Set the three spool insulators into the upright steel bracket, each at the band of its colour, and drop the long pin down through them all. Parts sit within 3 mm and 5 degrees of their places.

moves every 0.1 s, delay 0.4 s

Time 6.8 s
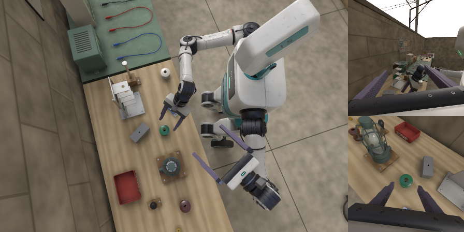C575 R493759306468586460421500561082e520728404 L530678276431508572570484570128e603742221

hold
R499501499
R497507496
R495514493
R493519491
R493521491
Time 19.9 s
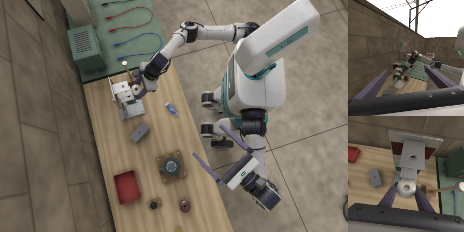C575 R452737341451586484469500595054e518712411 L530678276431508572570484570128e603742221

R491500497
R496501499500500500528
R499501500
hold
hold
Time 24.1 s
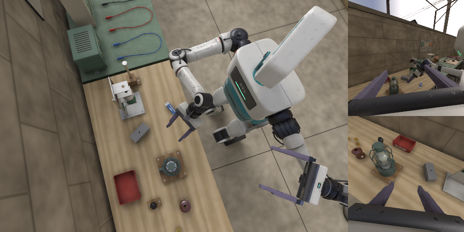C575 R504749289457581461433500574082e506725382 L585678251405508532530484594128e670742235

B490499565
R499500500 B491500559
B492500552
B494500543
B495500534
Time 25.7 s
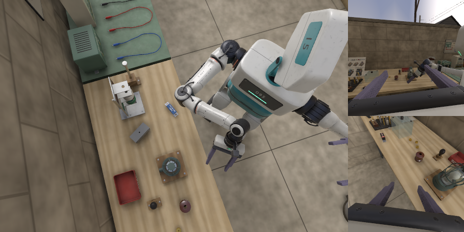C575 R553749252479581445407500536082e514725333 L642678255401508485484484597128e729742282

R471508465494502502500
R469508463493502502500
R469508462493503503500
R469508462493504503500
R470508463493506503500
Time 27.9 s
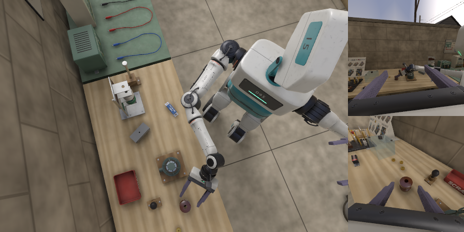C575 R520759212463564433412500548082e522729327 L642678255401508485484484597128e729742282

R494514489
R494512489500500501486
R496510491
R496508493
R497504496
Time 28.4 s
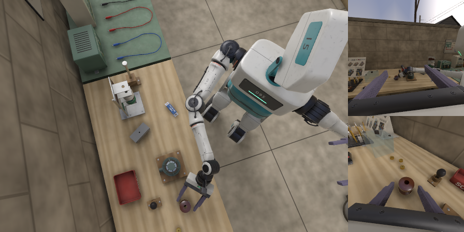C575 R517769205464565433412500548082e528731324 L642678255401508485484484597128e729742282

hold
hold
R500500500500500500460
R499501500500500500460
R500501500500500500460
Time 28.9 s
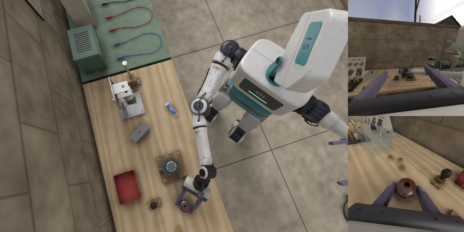C575 R514774200463564433412500548068e533732321 L642678255401508485484484597128e729742282

R500501500500500500490
R500501500500500500490
R500501500500500500490
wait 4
R501491502
R504482507
R509476518500498500500e474495515
R515477532500496500500e463498523
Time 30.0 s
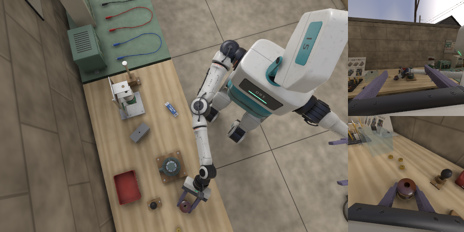C575 R514773200463564433412500548054e533732321 L642678255401508485484484597128e729742282

R517481542500495500500e460501529
R519484547500496500500
R518486549500496500500
R515486550501496500500
R510486551501497499500
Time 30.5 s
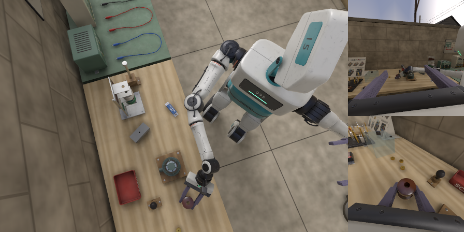C575 R518765208465564432411499545054e523730327 L642678255401508485484484597128e729742282

R507486551501498499500
R501485552
R496484552
R489484550500501500500
R483484548500503500500
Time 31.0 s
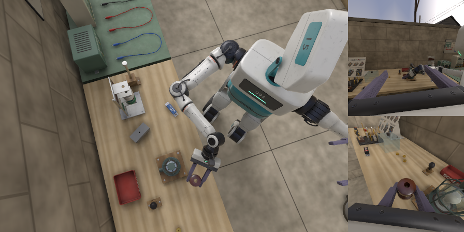C575 R526757235470564429408499539054e506731344 L642678255401508485484484597128e729742282

R477483547500505500500e484489541
R473483546500506500500
R470483544501507500500
R467483543501508500500
R465483541500510500500
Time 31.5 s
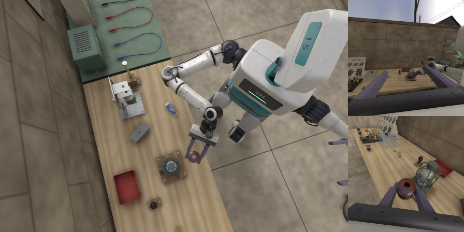C575 R523749262469564429408500539054e496730363 L642678255401508486484484597128e729742282

R464484541500511500500
R464484541500512500500
R463484541500513500500e503487538
R463484541500514500500
R464484542500514500500
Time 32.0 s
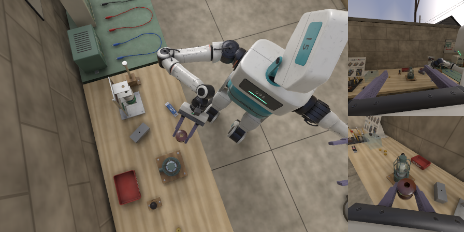C575 R506741286460564435414500552054e491724386 L642678255401508485484484597128e729742282

R465485543500515501500
R466484544500516501500
R467484544500517500500
R467485544500517500500
R467486544501517500500
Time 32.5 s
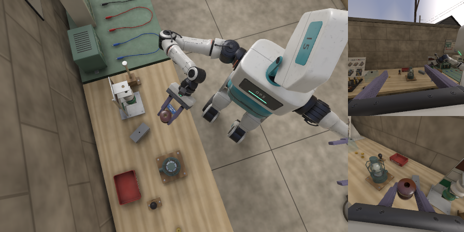C575 R487732309446564446429500571054e493719407 L642678255401508485484484597128e729742282

R467486542500517500500
R471489532500514501500
R476492521500509501500
R483495511500505500500
R490497503500502500500
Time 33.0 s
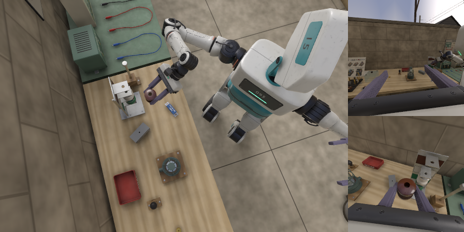C575 R468724333432565465454500589054e497716421 L642678255401508485484484597128e729742282

R495499499
hold
hold
R500499500
hold
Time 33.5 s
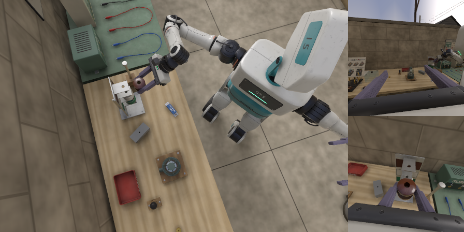C575 R457721343428565476468500595054e499716424 L642678255401508485484484597128e729742282

hold
R492499498
R484499495
R480500493
R480500493
R480499494
R481499493
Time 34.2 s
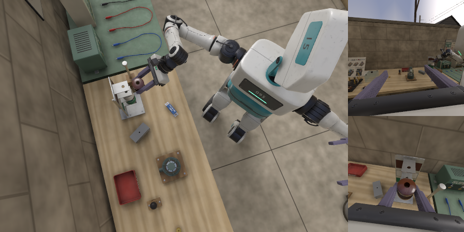C575 R455721343427564476468500595054e498716424 L642678255401508485484484597128e729742282

R483499494
R486499495
R492500498
R497502499500501500528
hold
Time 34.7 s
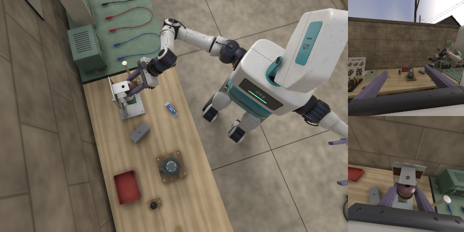C575 R444721339428565476468500595054e496717419 L642678255401508485484484597128e729742282

hold
hold
hold
hold
hold
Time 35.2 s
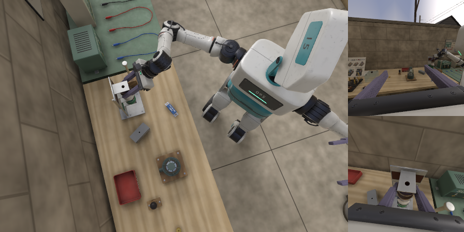C575 R440721338427565477469500595054e496717417 L642678255401508485484484597128e729742282

hold
R508500503
R517500506
R527500509
R532500511
R530499514
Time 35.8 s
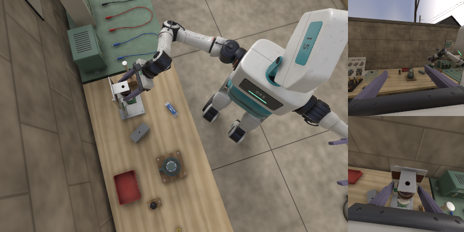C575 R440721338427565476469500595082e496717417 L642678255401508485484484597128e729742282

R523496518501500499500
R508491524501500498500
R494487530501500497470
R487484536501500496500
R485483540501500496500
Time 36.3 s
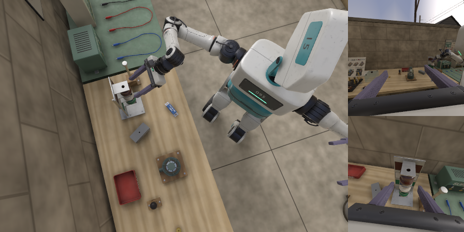C575 R454721343427564476469500595082e498716423 L642678255401508485484484597128e729742282

R486482541501500496500
R488482539502500497500
R489487531502500497500
R491493522
R492499513e502501504
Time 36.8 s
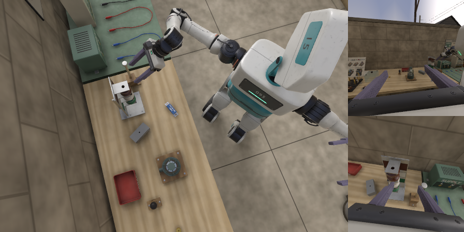C575 R452715358430568477469500595082e505714434 L642678255401508485484484597128e729742282

R495502505e499502501
R497503500
hold
R499501500
hold
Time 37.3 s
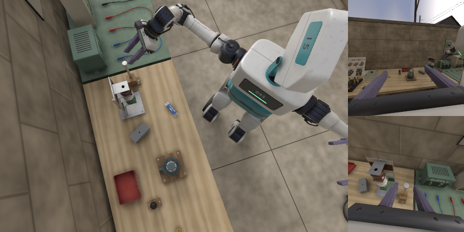C575 R446708375434572478468499595052e509714439 L642678255401508485484484597128e729742282

hold
hold
R495507498
R490515496
R487519496
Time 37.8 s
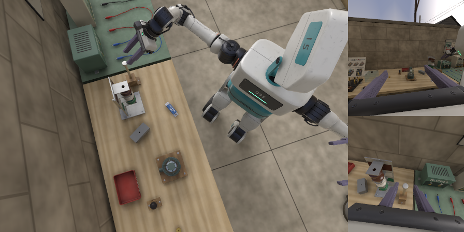C575 R445709375434572479468499595052e509714439 L642678255401508485484484597128e729742282

R487518496500500500486
R489516496
R492512497
R496506499
R499502500
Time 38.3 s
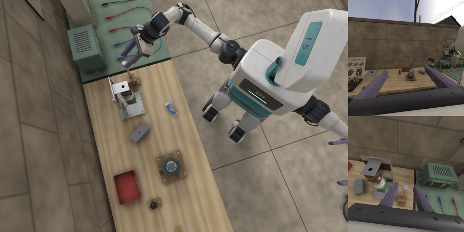C575 R441715373434572479469499595052e510714440 L642678255401508485484484597128e729742282

hold
R500500499500500499462
hold
hold
R500500500
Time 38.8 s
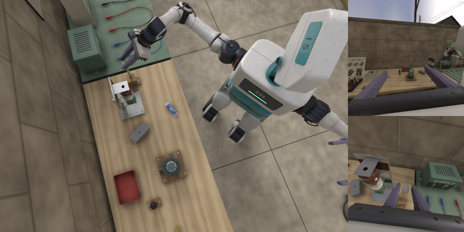C575 R438720372434572479469499595038e511714442 L642678255401508485484484597128e729742282

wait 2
R500491500
R501482500
R501473500
R501468500
R500463499
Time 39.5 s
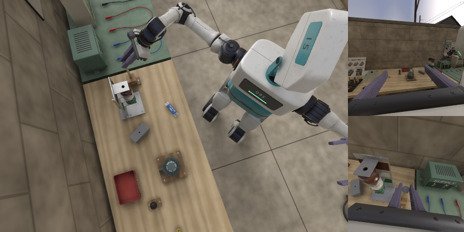C575 R438720372435573479469499595024e511714441 L642678255401508485484484597128e729742282

R500460498500500501500
R500461493500499501500
R499464488500498500500e487481469
R499465485500497500500e494473478
R499460481500496501500e499465481
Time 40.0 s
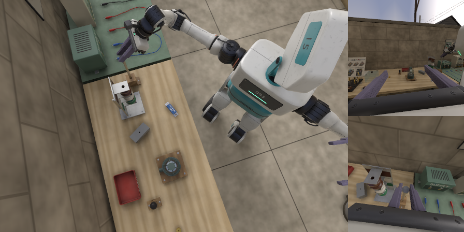C575 R438703372435573479468500595024e503714431 L642678255401508485484484597128e729742282

R499455476499496501500e501460476
R500451475499496501500e504458471
R501450477500497501500e508457468
R501451478500497501500e514455469
R502452476e520455468
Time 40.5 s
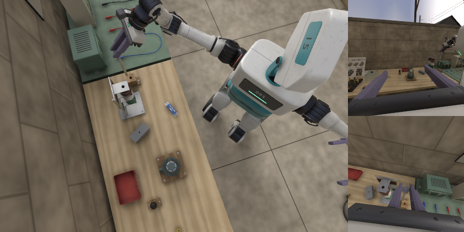C575 R438683364437574476463499593024e497701415 L642678255401508485484484597128e729742282

R504458474499498501500e522459467
R506468470e522467467
R505483470500499501500
R504495474
R502501483
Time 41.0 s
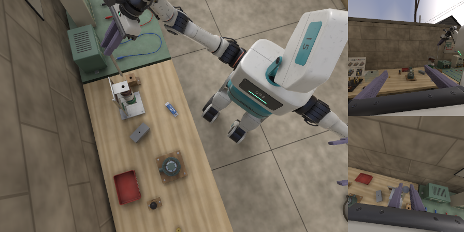C575 R438657351439574472458499591024e503676397 L642678255401508485484484597128e729742282

R501501491
R500501496
R500500498
R500500499
hold
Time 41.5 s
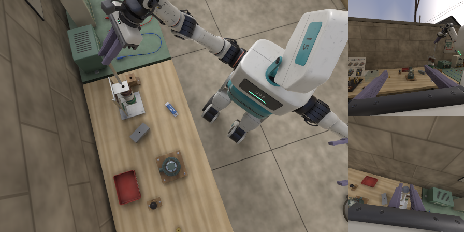C575 R441651339438573471457499590024e510666384 L642678255401508485484484597128e729742282

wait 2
R501502500500500499500
R501506500500500498500
R501510500
R500513500
R500515500
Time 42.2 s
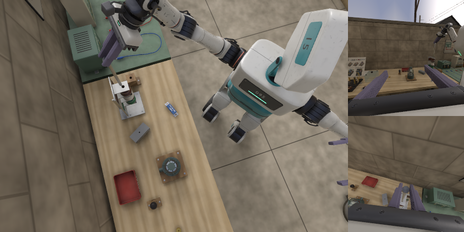C575 R441651338439573471457499590024e510667384 L642678255401508485484484597128e729742282

R501516500
R501520500
R500526501
R500530501e488522520
R500531500e491520521
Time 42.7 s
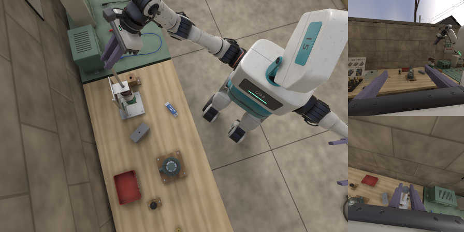C575 R441657337440574471457500590024e505672387 L642678255401508485484484597128e729742282

R501531500
R501531500
R500531500
R500530500
R501530501
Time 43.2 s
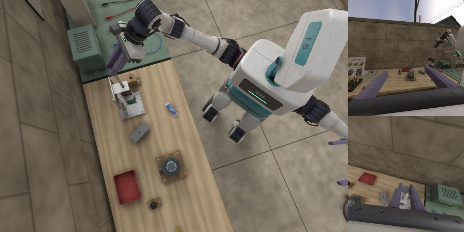C575 R441672338439574471457500590024e499683397 L642678255401508485484484597128e729742282

R501531501
R500531500
R500530500
R500526500
R501521501
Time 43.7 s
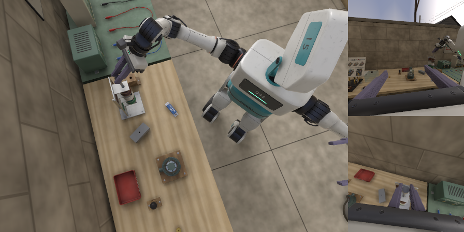C575 R441689338440574471457500590024e496695405 L642678255401508485484484597128e729742282

R501516500
R500511500500500500528
R500506500
hold
hold
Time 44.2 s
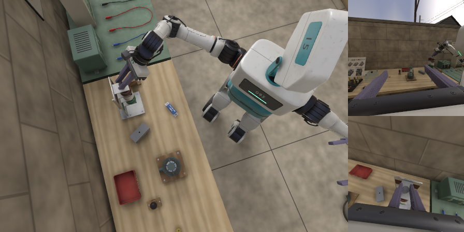C575 R441704338440574471457500590024e495703413 L642678255401508485484484597128e729742282

hold
hold
R504494502
R509486504
R516479507
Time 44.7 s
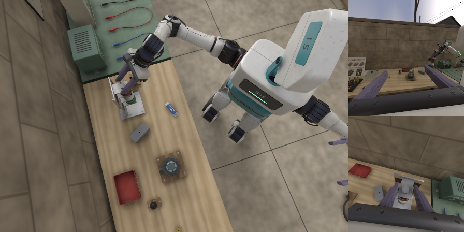C575 R441707338440574471457500590052e496704414 L642678255401508485484484597128e729742282

R521475510
R524472512e503487500
R525472512
R525474512
R524477511
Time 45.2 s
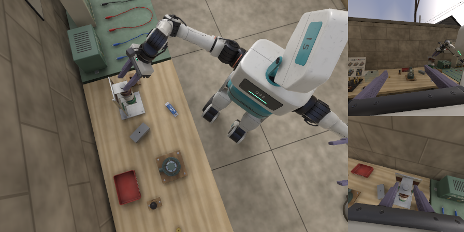C575 R445702339440574471457500590052e496703414 L642678255401508485484484597128e729742282

R518483509e505487503
R512489506e506488507
R505495503e504493505
hold
hold
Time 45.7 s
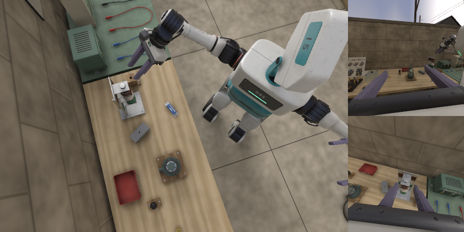C575 R459687346439574471457500590052e497696413 L642678255401508485484484597128e729742282

R500500500
hold
hold
hold
hold
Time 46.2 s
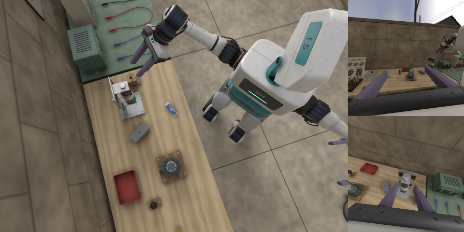C575 R461685347440574471457500590052e499693415 L642678255401508485484484597128e729742282

hold
hold
hold
hold
hold
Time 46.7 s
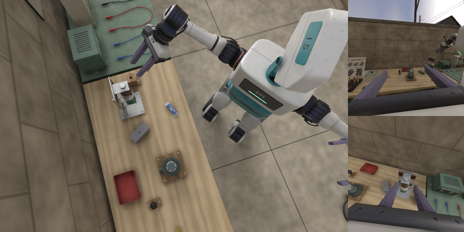C575 R461685347440574471457500590052e499693415 L642678255401508485484484597128e729742282

hold
hold
hold
hold
hold
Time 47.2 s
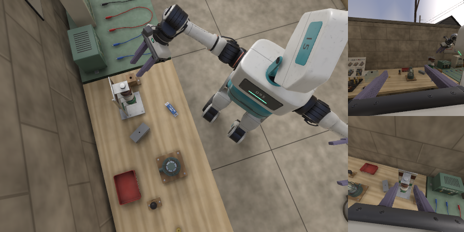C575 R461685347440574471457500590052e499693415 L642678255401508485484484597128e729742282

done
